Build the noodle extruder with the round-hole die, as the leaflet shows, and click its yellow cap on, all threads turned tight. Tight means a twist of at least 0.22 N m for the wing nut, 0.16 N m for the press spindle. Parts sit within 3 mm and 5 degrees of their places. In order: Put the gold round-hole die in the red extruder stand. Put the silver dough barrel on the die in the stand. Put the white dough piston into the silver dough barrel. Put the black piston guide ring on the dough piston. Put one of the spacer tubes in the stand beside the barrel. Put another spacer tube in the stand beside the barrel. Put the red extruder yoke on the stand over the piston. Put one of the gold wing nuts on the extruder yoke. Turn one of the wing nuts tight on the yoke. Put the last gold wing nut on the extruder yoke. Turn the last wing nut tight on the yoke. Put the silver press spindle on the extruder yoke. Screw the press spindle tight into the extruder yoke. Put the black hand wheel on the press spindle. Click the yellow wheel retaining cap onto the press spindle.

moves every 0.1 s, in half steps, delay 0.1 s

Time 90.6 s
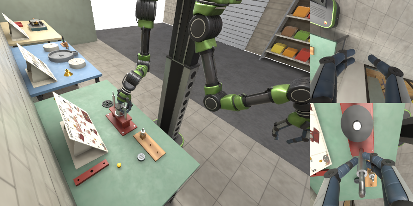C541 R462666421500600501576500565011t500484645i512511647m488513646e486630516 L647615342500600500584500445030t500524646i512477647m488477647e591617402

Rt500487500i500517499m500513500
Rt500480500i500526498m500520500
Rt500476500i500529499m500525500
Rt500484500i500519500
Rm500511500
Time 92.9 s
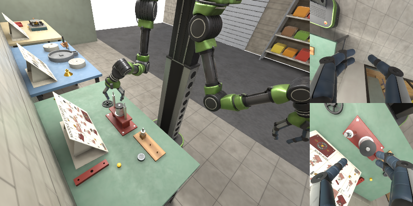C541 R439652433501600500600499494068t500457646i512542646m488542647e482629508 L647615342500600500584500445030t500524646i512477647m488477647e591616402

R422530476500552502500
R440520480500540502500
R466510490500524502500
hold
hold
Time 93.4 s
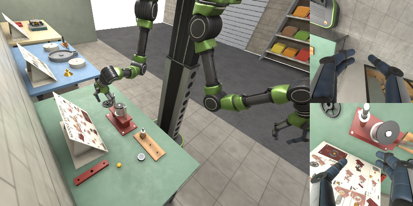C541 R427657429500600500595500467068t500457646i512542646m488542647e476627499 L647615342500600500584500445030t500524646i512477647m488477647e591616402

R500500504
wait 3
R500500502
hold
R502500500
hold
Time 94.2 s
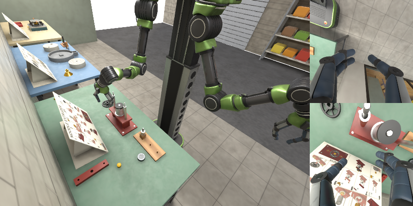C541 R427657429500600500594500467068t500457646i512542646m488542647e477627499 L647615342500600500584500445030t500524646i512477647m488477647e591616402

hold
hold
hold
B502500504
B507502515
B514503529
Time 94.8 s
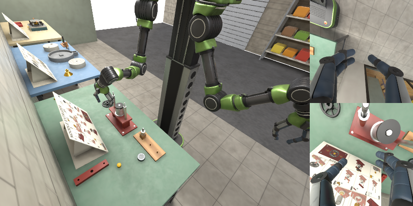C541 R428657427500600500595500468068t500457646i512542646m488542647e476627497 L648615343500600500584500446030t500524646i512477647m488477647e592617402

B521505542
B527506554
R496502498 B531508563
B534509569
B535509571
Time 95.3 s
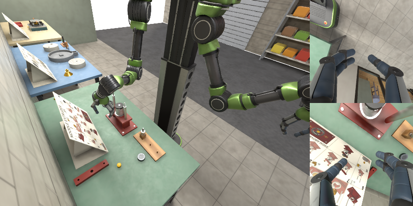C541 R435657395500600500599500487068t500457646i512542646m488542647e469627470 L668615355500600500593500464030t500524646i512477647m488477647e602616402

B534509571
B532509567
B529508560
B525506551
B519504539
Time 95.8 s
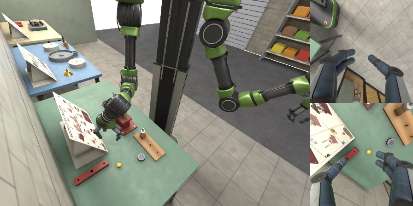C541 R455657356500600500599500512068t500457646i512542646m488542647e468627439 L690616376500600500599500488030t500524646i512477647m488477647e614616406

B512502525
B505501511
hold
hold
hold
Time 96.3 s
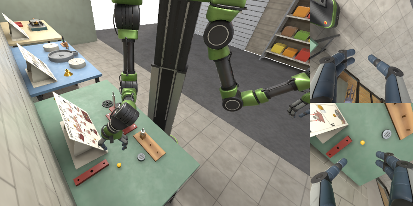C541 R461657348500600500598500519068t500457646i512542646m488542647e468627433 L694615382500600500600500494030t500524646i512477647m488477647e616617407

hold
hold
hold
hold
hold
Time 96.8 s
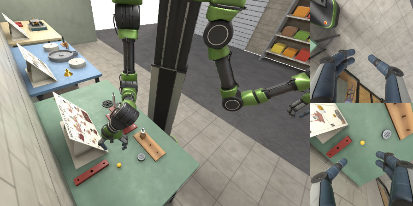C541 R461657347500600500598500519068t500457646i512542646m488542647e468627433 L694616382500600500600500494030t500524646i512477647m488477647e616616406

R484514500500512500500
R468530494500526500500
R448550488500544500500
R436562484500556500500
R426572482500564500500
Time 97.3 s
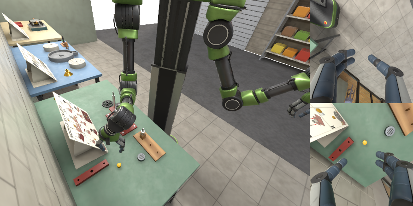C541 R455663346500600500600500501068t500457646i512542646m488542647e467626430 L694615382500600500600500494030t500524646i512477647m488477647e616616406

R422576482500568500500
R420580482500570500500
R420580482498570502500
R422576482498568502500
R426570484500562502500
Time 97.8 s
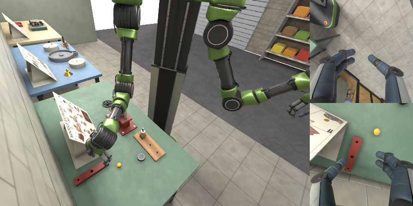C541 R438681341500600500587500451068t500457646i512542646m488542647e461621417 L694615382500600500600500494030t500524646i512477647m488477647e616616406

R438558488500552500500
R452544492500542500500
R472526496498526500500
hold
hold
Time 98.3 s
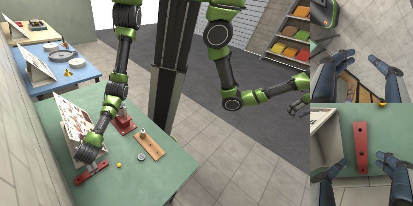C541 R427692338500600500566500425068t500457646i512542646m488542647e455615408 L694615382500600500600500494030t500524646i512477647m488477647e616616406

hold
hold
R498520502t500504500i500496500m500496500
R496540500t500505500i500495500m500495500
R496556500502500500500i500495500 L498498502
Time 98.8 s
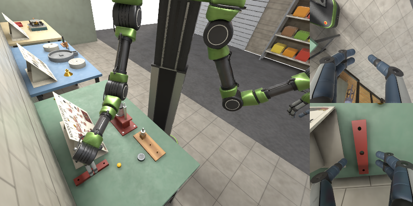C541 R427694338500600500566500425065t500458646i512540646m488540647e455614406 L694615382500600500600500494030t500524646i512477647m488477647e616616406

R496558498t500505500i500495500m500495500
R498552500t500505500i500495500m500495500
R500540502t500505500i500495500m500495500
R500524504t500505500i500495500m500495500
Rt500505500i500495500m500495500
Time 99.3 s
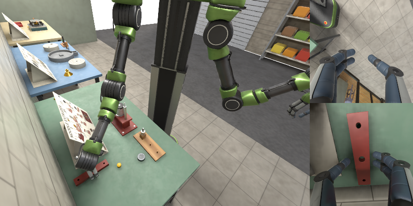C541 R427705338500600501566501425051t500466646i512533646m488533647e453608398 L694615382500600500600500494030t500524646i512477647m488477647e616616406

Rt500505500i500495500m500495500
Rt500505500i500495500m500495500
Rt500506500i500495500m500495500
Rt500506500i500495500m500495500
Rt500506500i500501500m500499500
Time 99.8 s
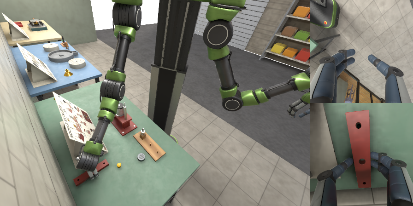C541 R427706338500600501566500425037t500473646i512527647m488527647e453608398 L694615382500600500600500494030t500524646i512477647m488477647e616616406

Rt500501500i500499500m500499500
Rt500511496i500492498m500491497
Rt500520492i500483495m500483495
Rt500526488i500478493m500477492
hold
Ri500478493
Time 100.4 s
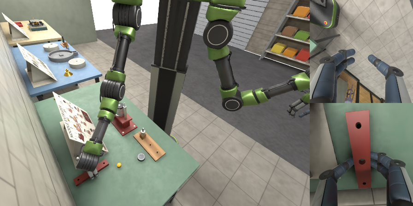C541 R427706338500600501566500425032t500477644i512526646m488526646e453608398 L694615382500600500600500494030t500524646i512477647m488477647e616616406

R500496502t500524490
R500494502
hold
hold
hold
R506476504500492500500
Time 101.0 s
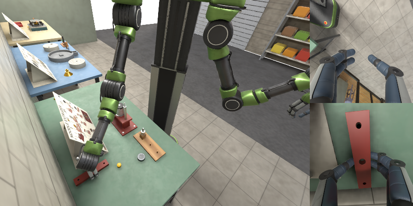C541 R427706338500600501566501425032t500477644i512526646m488526646e453608399 L694615382500600500600500494030t500524646i512477647m488477647e616616406

R518456508498482500500
R544438516498468500500
R568430528500456500500
R586424534500448500500
R596422536500442500500
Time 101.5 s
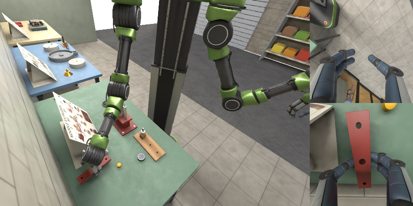C541 R435695341500600500580500440032t500477644i512526646m488526646e461620416 L694615382500600500600500494030t500524646i512477647m488477647e616616406

R600422536498440500500
R602426536500438500500
R602426538500438498500
R600428538500440498500
R596430536500442498500
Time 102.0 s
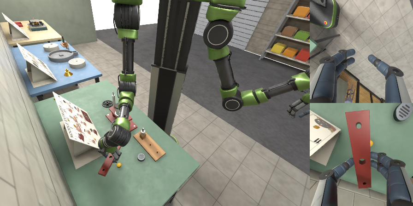C541 R458679349500600500598500482032t500477644i512526646m488526646e468627433 L694615382500600500600500494030t500524646i512477647m488477647e616616406

R590436532500446500500
R576446528500454500500
R560456522500464500500
R536472514500478498500
hold
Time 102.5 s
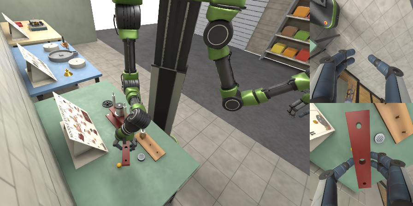C541 R475667355499600500598501518032t500477644i512526646m488526646e470628440 L694615382500600500600500494030t500524646i512477647m488477647e616616406

hold
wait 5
R498498502
Rt500523491i500477492m500477492
hold
hold
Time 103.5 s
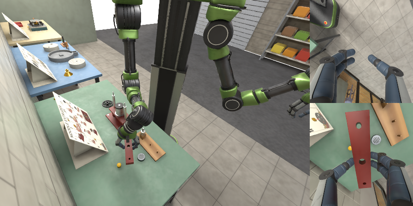C541 R476667355500600500598500520032t500477644i512526646m488526646e470628440 L694615382500600500600500494030t500524646i512477647m488477647e616616406

B499497497
B495490486
B489480472
B484469459
B479460447
